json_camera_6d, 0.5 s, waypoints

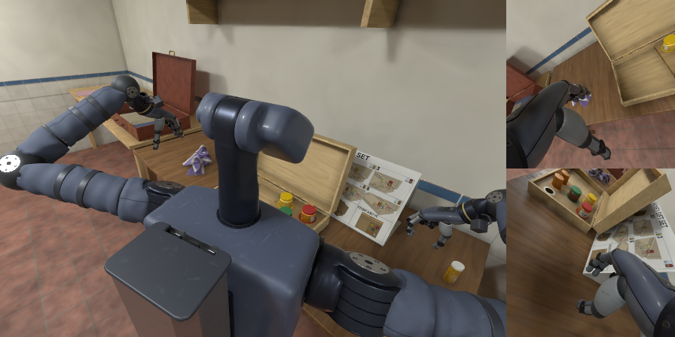R 528 216 739, -2 86 51, -63 -41 66, 53, tips 14 13 124, 24 81 125, 7 81 125, -10 40 66, -22 39 60. L -298 -100 844, -2 86 51, -48 44 -76, 96, tips 15 12 123, 21 -106 124, 4 -106 125, -13 -107 122, -28 -104 102. Base. Camera 708, 2 -86 -51
{"right": {"position": [0.528, 0.216, 0.739], "rotation": [-0.774, 0.312, -0.551, -0.633, -0.409, 0.657], "gripper": 0.053, "thumb": [0.014, 0.013, 0.124], "index": [0.024, 0.081, 0.125], "middle": [0.007, 0.081, 0.125], "ring": [-0.010, 0.040, 0.066], "little": [-0.022, 0.039, 0.060]}, "left": {"position": [-0.298, -0.100, 0.844], "rotation": [0.877, 0.261, -0.404, -0.481, 0.443, -0.756], "gripper": 0.096, "thumb": [0.015, 0.012, 0.123], "index": [0.021, -0.106, 0.124], "middle": [0.004, -0.106, 0.125], "ring": [-0.013, -0.107, 0.122], "little": [-0.028, -0.104, 0.102]}, "base": [0.000, 0.000, 0.000]}

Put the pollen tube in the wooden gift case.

{"right": {"position": [0.632, 0.244, 0.720], "rotation": [-0.723, 0.344, -0.599, -0.691, -0.379, 0.616], "gripper": 0.053, "thumb": [0.015, 0.012, 0.124], "index": [0.024, 0.081, 0.125], "middle": [0.006, 0.081, 0.125], "ring": [-0.010, 0.040, 0.066], "little": [-0.021, 0.039, 0.060]}, "left": {"position": [-0.298, -0.100, 0.844], "rotation": [0.876, 0.262, -0.404, -0.481, 0.443, -0.757], "gripper": 0.096, "thumb": [0.015, 0.012, 0.123], "index": [0.021, -0.106, 0.124], "middle": [0.004, -0.106, 0.125], "ring": [-0.013, -0.107, 0.122], "little": [-0.028, -0.104, 0.102]}, "base": [0.000, 0.000, 0.000]}
